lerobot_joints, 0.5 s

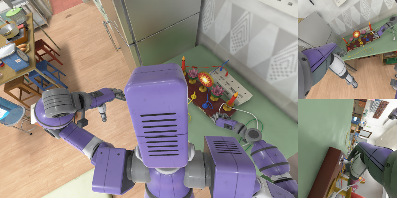R joints -15 54 20 121 124 -30 -155, 415 -287 59, 92 8 -37, -10 100 -2, 1, tips 17 35 105, 18 57 108, 7 44 63, -10 42 56. L joints 126 67 -22 130 124 -111 42, 267 217 429, 0 0 -100, -82 57 0, 96, tips 15 12 123, 21 -106 124, 4 -106 125, -13 -107 122. Torso joints 396. Base. Camera 28 -32 924, 49 19 -85, 8 -98 -17
{"right_j1.pos": -14.6, "right_j2.pos": 54.4, "right_j3.pos": 20.2, "right_j4.pos": 120.6, "right_j5.pos": 123.5, "right_j6.pos": -30.5, "right_j7.pos": -154.9, "right_grip.pos": 1, "right_thumb_x.pos": 16.5, "right_thumb_y.pos": 35.0, "right_thumb_z.pos": 105.0, "right_index_x.pos": 18.4, "right_index_y.pos": 57.1, "right_index_z.pos": 108.1, "right_middle_x.pos": 6.5, "right_middle_y.pos": 44.4, "right_middle_z.pos": 62.8, "right_ring_x.pos": -10.0, "right_ring_y.pos": 42.4, "right_ring_z.pos": 56.1, "left_j1.pos": 126.3, "left_j2.pos": 67.1, "left_j3.pos": -22.1, "left_j4.pos": 130.2, "left_j5.pos": 123.7, "left_j6.pos": -110.7, "left_j7.pos": 42.0, "left_grip.pos": 100, "left_thumb_x.pos": 15.1, "left_thumb_y.pos": 12.1, "left_thumb_z.pos": 123.1, "left_index_x.pos": 21.1, "left_index_y.pos": -105.7, "left_index_z.pos": 124.2, "left_middle_x.pos": 4.0, "left_middle_y.pos": -106.2, "left_middle_z.pos": 125.3, "left_ring_x.pos": -12.5, "left_ring_y.pos": -106.9, "left_ring_z.pos": 121.5, "t1.pos": 396.2, "forward.pos": 0.0, "left.pos": 0.0, "turn_left.pos": 0.0}

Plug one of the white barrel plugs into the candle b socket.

{"right_j1.pos": -12.5, "right_j2.pos": 51.6, "right_j3.pos": 19.8, "right_j4.pos": 119.7, "right_j5.pos": 120.4, "right_j6.pos": -33.2, "right_j7.pos": -153.1, "right_grip.pos": 0, "right_thumb_x.pos": 19.5, "right_thumb_y.pos": 49.0, "right_thumb_z.pos": 97.9, "right_index_x.pos": 22.1, "right_index_y.pos": 41.3, "right_index_z.pos": 98.1, "right_middle_x.pos": 6.5, "right_middle_y.pos": 44.5, "right_middle_z.pos": 62.7, "right_ring_x.pos": -9.9, "right_ring_y.pos": 42.4, "right_ring_z.pos": 56.0, "left_j1.pos": 126.4, "left_j2.pos": 67.0, "left_j3.pos": -22.1, "left_j4.pos": 130.1, "left_j5.pos": 123.7, "left_j6.pos": -110.8, "left_j7.pos": 42.1, "left_grip.pos": 100, "left_thumb_x.pos": 15.1, "left_thumb_y.pos": 12.1, "left_thumb_z.pos": 123.1, "left_index_x.pos": 21.1, "left_index_y.pos": -105.7, "left_index_z.pos": 124.2, "left_middle_x.pos": 4.0, "left_middle_y.pos": -106.2, "left_middle_z.pos": 125.3, "left_ring_x.pos": -12.5, "left_ring_y.pos": -106.9, "left_ring_z.pos": 121.5, "t1.pos": 395.9, "forward.pos": 0.0, "left.pos": 0.0, "turn_left.pos": 0.0}
